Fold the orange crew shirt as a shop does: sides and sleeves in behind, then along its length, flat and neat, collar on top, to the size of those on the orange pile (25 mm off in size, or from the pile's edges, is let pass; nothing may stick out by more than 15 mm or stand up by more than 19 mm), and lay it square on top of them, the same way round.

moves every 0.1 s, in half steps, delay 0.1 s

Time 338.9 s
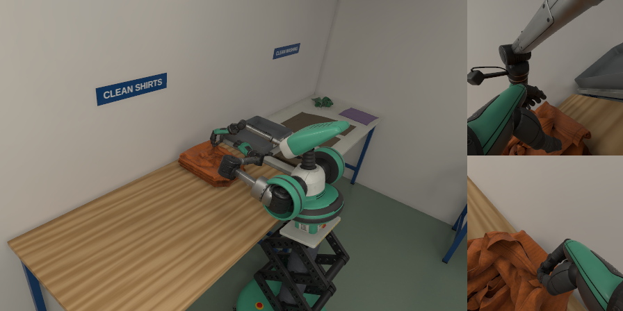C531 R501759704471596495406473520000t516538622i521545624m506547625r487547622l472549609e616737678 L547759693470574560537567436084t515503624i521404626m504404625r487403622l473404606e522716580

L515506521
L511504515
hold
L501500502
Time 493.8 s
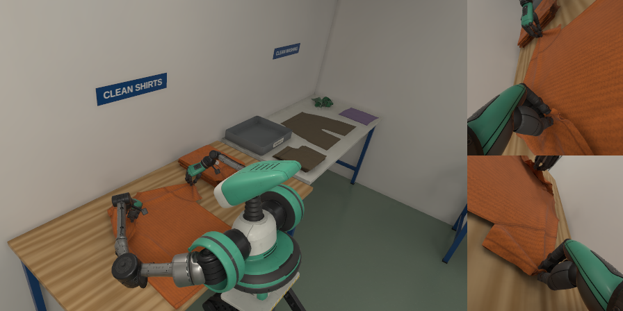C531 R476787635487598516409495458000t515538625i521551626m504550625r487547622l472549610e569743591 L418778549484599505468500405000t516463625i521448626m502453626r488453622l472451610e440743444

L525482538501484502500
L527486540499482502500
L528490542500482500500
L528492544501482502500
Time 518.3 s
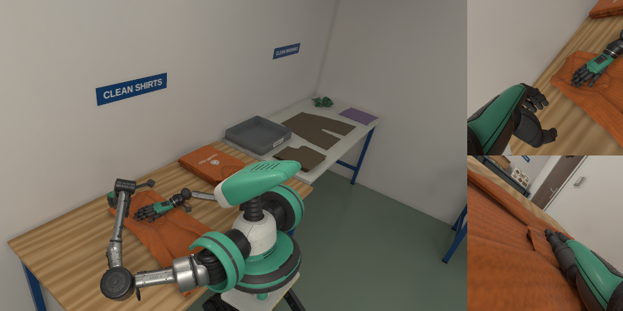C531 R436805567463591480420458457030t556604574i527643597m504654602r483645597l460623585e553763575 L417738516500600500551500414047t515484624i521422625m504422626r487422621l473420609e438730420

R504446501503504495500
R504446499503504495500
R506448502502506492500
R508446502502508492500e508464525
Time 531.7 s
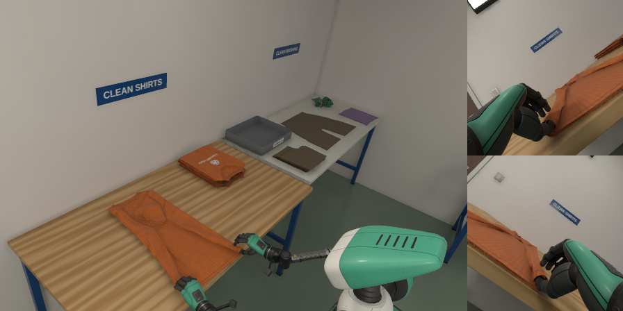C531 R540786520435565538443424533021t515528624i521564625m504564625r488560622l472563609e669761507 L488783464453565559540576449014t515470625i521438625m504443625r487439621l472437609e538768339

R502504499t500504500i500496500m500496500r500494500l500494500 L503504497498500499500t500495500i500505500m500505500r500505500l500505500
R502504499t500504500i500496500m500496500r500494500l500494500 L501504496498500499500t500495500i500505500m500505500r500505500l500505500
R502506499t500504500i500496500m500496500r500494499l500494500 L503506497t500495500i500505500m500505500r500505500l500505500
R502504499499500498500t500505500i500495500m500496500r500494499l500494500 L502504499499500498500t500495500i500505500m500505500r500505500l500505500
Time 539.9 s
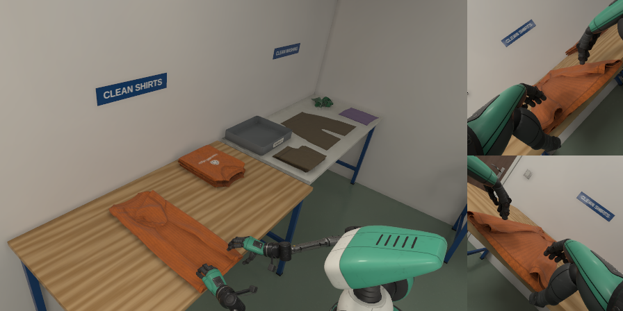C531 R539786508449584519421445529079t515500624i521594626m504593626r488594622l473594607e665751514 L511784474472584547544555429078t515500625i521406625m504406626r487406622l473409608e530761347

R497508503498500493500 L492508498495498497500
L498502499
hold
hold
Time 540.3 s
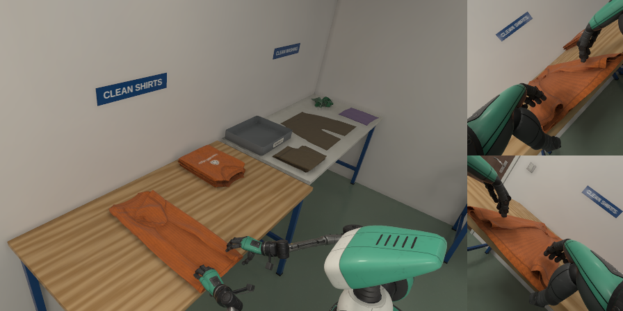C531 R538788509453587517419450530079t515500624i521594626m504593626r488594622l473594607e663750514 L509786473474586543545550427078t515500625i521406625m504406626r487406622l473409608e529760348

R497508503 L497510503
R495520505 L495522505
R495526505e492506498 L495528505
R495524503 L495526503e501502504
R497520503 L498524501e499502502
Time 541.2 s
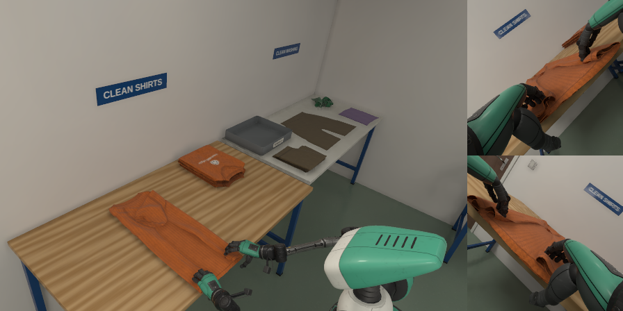C531 R537795510453587517419450530079t515500624i521594626m504594625r488594622l473594607e662752513 L508793474473586543545551427078t515500625i521406625m504406626r487406622l473409608e530762349

R505502495i500499500 L505504495498500499500
R508502494 L508502494
R510500492 L510502492i501502500m500503500
R513500489i500498500m500499500 L513502489i501503500
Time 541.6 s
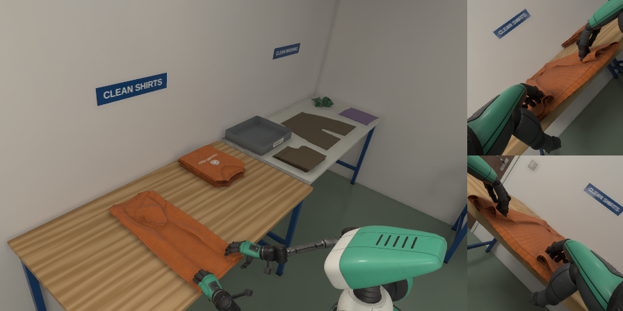C531 R538796509453587517419450530079t515500624i521594625m504594625r488594622l473594607e663752513 L508794474473586543545550426080t515500625i521405625m504405625r487406622l473409608e530762348

R514500487 L514502487
R513500489 L516502488m500504500
R513500491i500498500m500498500 L515502489i500503501
R511502490 L513502491
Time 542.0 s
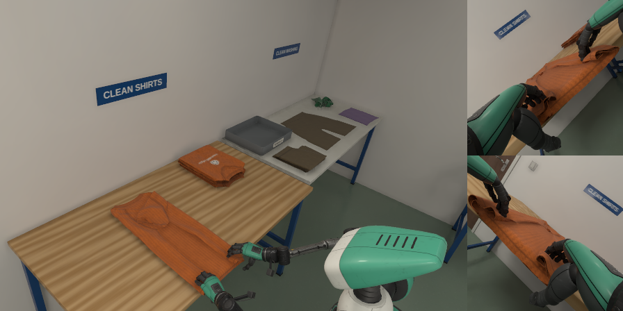C531 R540795507453586517419450530079t515500624i521594625m504594625r488594622l473594607e665752513 L511793471473586543545551427079t515500625i521406625m504405625r487406622l473409608e531763346

R511502490 L511502490
L508504492i500504500m500504499
R505500495i500498500 L506504493
hold
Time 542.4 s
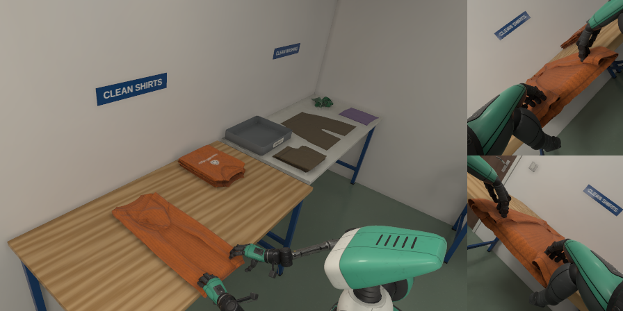C531 R543795506453586517419450530079t515500624i521594625m504594625r488594622l473594607e667752513 L513793470473586543545551427078t515500625i521406625m504406625r487406622l473409608e531763344

hold
Lm501503501
hold
hold
hold
Ri500498501
Li500502501m500502500
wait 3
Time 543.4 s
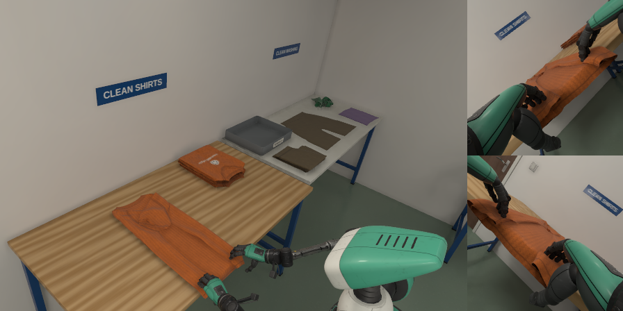C531 R543795505453586517419450530079t515500624i521593626m504593625r488594622l473594607e667752513 L513793469473586543545551427078t515500625i521407626m504407625r487406622l473408608e531763344

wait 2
R500500500502500507500t500496500i500503500m501503500r500505500l500504498 L502502501505500503500t500505500i499497500m500497500r500495500l499494497
R500500500505500514500t500495500i500505500m501505500l500505498 L502500501513502507500i499496500m500496501
R498500499508500519500i500505500m500505500 L501498502516502510500i500495500m500495501r500496500l499494497
R498496499507502520500 L501494502516500510500m500497500l499494498
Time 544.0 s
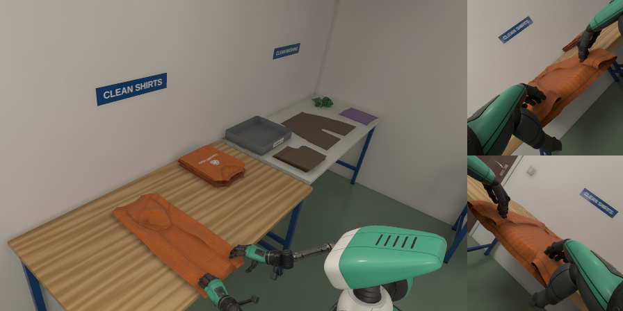C531 R543795505448583519422444529087t515496624i521597626m505597625r488598622l473598606e668754512 L514793470471583548543556429086t515504625i520403626m504403626r487402622l473406607e533764343

R499500498508502519500 L503496503516500510500
R501502498508500519500 L504500501518500509500
R498504499508500519500e506522483 L503504503518500509500
R496506501506502518500 L502506507516500510500
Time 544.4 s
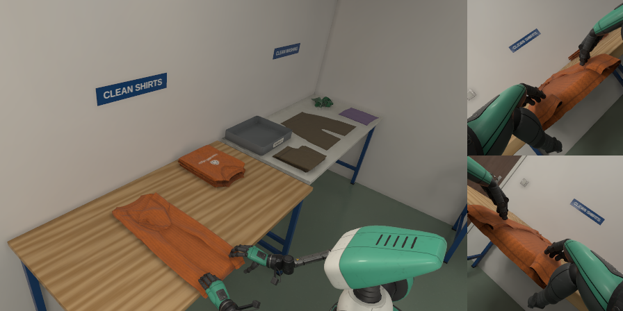C531 R542795505437574523430433526089t515495624i521599626m504599625r488599622l472599605e670759508 L514792470465574557539567437089t515505624i521401626m504401626r487401622l472401605e537769341

R489506501506502518500 L499506512516498510500e531530508
R487510503506502516500 L496508515516498510500
R484508506507502514500 L493506519514498510500
R484506506505502512500 L493506519511498507500
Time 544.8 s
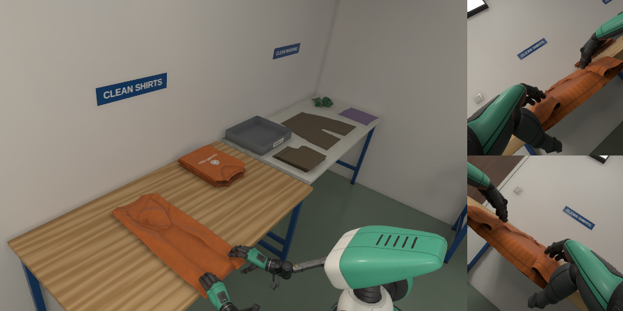C531 R540796506429565527439424524089t515495624i521599626m504599625r488599622l472599605e670765504 L513793473459565564535576445089t515505624i521401626m504401626r487401622l472401605e544775342

R481500510504500509500 L490502516509498504500
R480500511504500507500 L488500515507500504500
R480498511502500507500 L488498515
R485498509 L491498512503500503500
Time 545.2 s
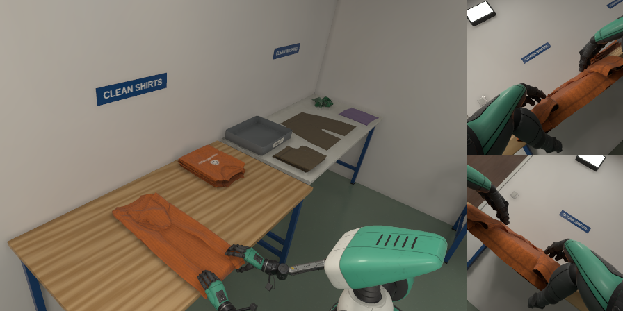C531 R535796508425560529444420521089t515495624i521599626m504599625r488599622l472599605e667768502 L511794477457560568532580450089t515505624i521401626m504401626r487401622l472401605e549779346

R490492506 L494494507
R497490503 L497492503
R499484502 L498484501
R500484500 L500482500
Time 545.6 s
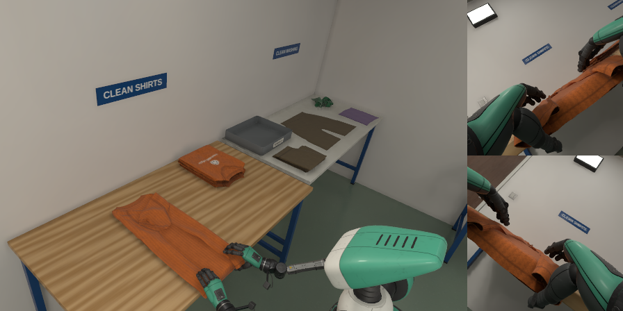C531 R534795509425559529445419522089t515495624i521599626m504599625r488599622l472599605e666769501 L509793478456559568532581451089t515505624i521401626m504401626r487401622l472401605e549780348

R500488500
L500496500
R500498500 L500498500
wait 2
R503498497t500506500i500496500m500495500r500495500l500497502 L503498497t500495500i500504500m500505500r500505500l501501501
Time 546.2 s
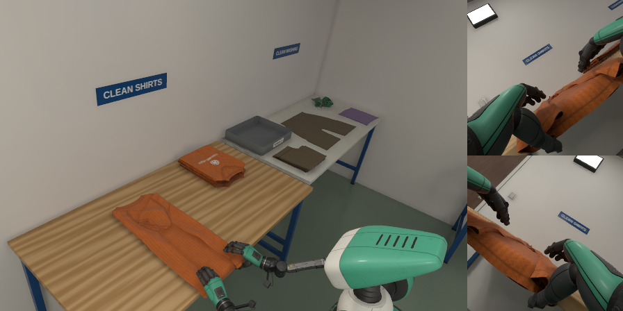C531 R534793509425559529445419522089t515495624i521599626m504599625r488599622l472599605e666768502 L509790478456559568532581451089t515505624i521401626m504401626r487401622l472401605e548779348

R507496496t500511500i500490500m500489500r500490500l500492503 L505496495t500489500i500510500m500511500r500510500l501506503
R509494496t500511500i500490500m500488500r500489500l500490504 L506494493t500489500i500510500m500512500r500511500l501508503
R507492496t500511500i500490500m500488500r500489500l500489502 L506494493t500490500i500509500m500512500r500511500l500511503
R508492494t500511500i500490500m500488500r500488500l500489500 L506494493t500490500i500510500m500512500r500511500l500512501
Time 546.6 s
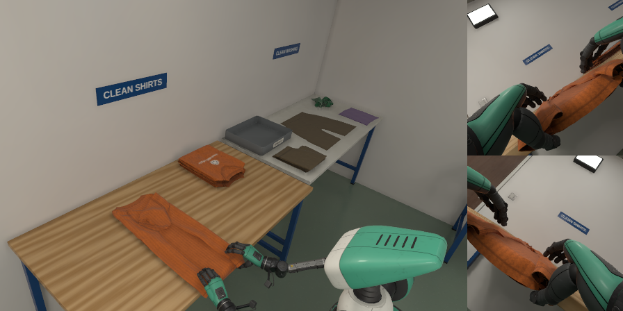C531 R535792508425559529445419522070t515504625i521590626m504589625r488589622l473589609e667768502 L510790477456559568532581451070t515495625i521410626m504411626r487411622l473407608e548779347

R508492494t500511500i500490500m500490500r500489500 L506492493t500490500i500510500m500511500r500511500l499509500
R509490496t500503500i500491500m500495500r500495500l500498499 L506490491t500492500i500509500m500505500r500505500l499506499
R508488494t500502500m500497500r500497500l500499500 L508488492t500498500m500503500r500503500l499501499
R508488494t500499500i500499500m500499500r500498500l500498500 L508488494t500497500l500501500
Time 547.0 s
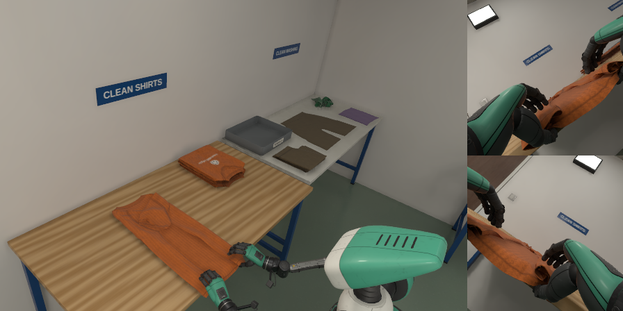C531 R536791507425559529445419522046t515516625i521578626m504577625r488577622l473579609e668767503 L511788476456559568532581451046t515484625i521422626m504424626r487423622l472421610e547778345

R505490495t500507499i500496499m500497499r500493500l500493500 L505490495t500496499i500504499m500503499r500506500l500506500
R505490497t499502500i500500499m500499500r500500499l500499500 L503492495t500498500i500501500m500500499r500501500l500501500
R504492499t500504500i500496500m500499500r500498500l500498500 L503490497m500499500
R504492499t500499500i500502500m500501500r500503500l500503500 L501492498
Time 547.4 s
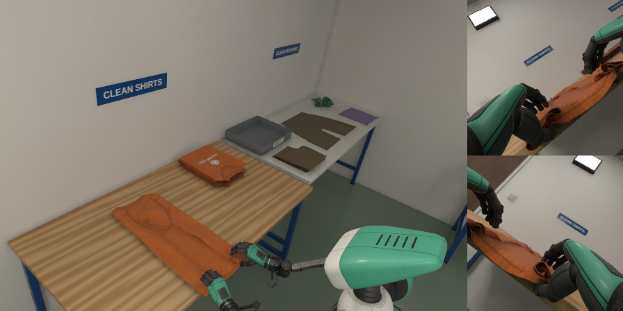C531 R537789506425559529445419522040t515519624i521573625m504574625r488572622l473575609e670766503 L512786475456559568532581451039t515481624i521426625m504426625r487427622l472425609e547778344

R502494499 L501494498
Rt500499500i500502500
R502500501
R499500504 L498500499
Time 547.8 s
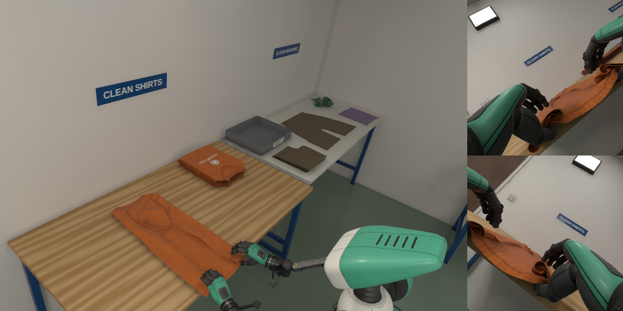C531 R538787506425559529445419522042t515518624i521575625m504575625r488575622l473577609e670766503 L513785474456559568532581451042t515482625i521425626m504424625r487425622l472423609e546777343

R497498505 L495498503
R493498504 L493498504
R493498504 L492498506
hold
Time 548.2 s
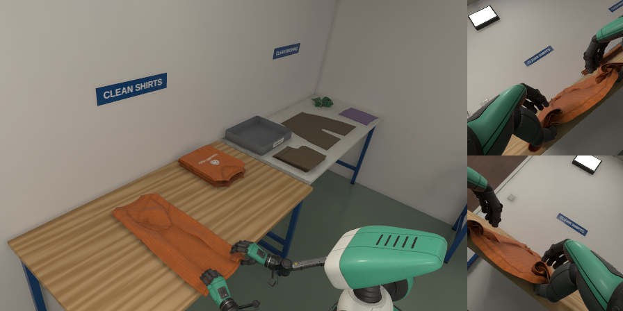C531 R537787507425559529445419522042t515518624i521575625m504575625r488575622l473577609e670766503 L512785475456559568532581451042t515482625i521425626m504424625r487425622l472423609e546777344

hold
hold
hold
R502500501t500502500i500499500r500499500l500499500 L501500498t500498500i500503500m500501500r500502500l500501500
R504502501t500506500i500495500m500496500r500495500l500495500 L501502498498500499500t500494500i500507500m500505500r500506500l500505500
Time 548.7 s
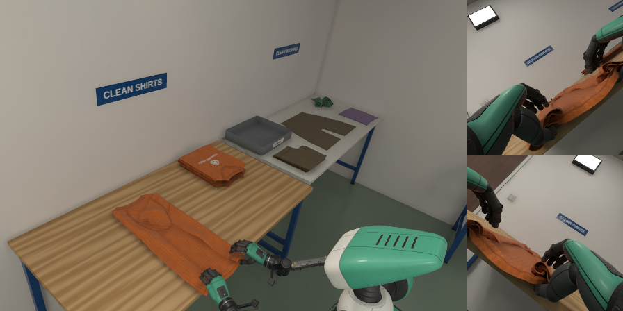C531 R537787507425559529445419522042t515518624i521575625m504575625r488575622l473577609e669766504 L511785475456559568532581451041t515481625i521425626m504424625r487425622l472423609e546777344

R504502501 L501502496i500507500
R504502501t500505500i500495500m500496500r500495500l500495500 L503502497t500495500i500508500m500505500r500506500l500505500
R504502501501500498500t500504500i500495500m500496500r500495500l500495500 Lt500495500i500508500m500505500r500506500l500505500
R506504502t500504500i500495500m500496500r500495500l500495500 L501502498499500498500t500495500i500508499m500505500r500506500l500505500
